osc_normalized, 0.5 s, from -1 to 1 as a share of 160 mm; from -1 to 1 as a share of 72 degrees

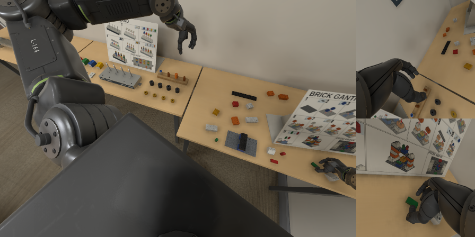R 580 -455 794, -1 15 -99, 96 -28 -5, 16, tips 14 19 91, 14 59 92, 5 37 62, -8 34 55, -18 33 50. L 511 309 1126, 0 0 -100, -98 18 0, 45, tips 12 -10 104, 20 -68 105, 5 -68 105, -8 -34 55, -18 -33 50. Base. Camera 105 39 1416, 38 29 -88, 61 -79 0

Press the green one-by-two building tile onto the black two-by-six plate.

[-0.001, -0.001, -0.080, 0.000, 0.000, 0.000, 0.59, 0.000, 0.000, 0.000, 0.000, 0.000, 0.000, 0.000, 0.000, 0.000, 0.000, 0.000, 0.000, 0.000, 0.000, 0.000, 0.000, 0.000, 0.000, 0.000, 0.000, 0.000, -0.11, 0.000, 0.000, 0.000, 0.000, 0.000, 0.000, 0.000, 0.000, 0.000, 0.000, 0.000, 0.000, 0.000, 0.000, 0.000, 0.000, 0.000, 0.000]
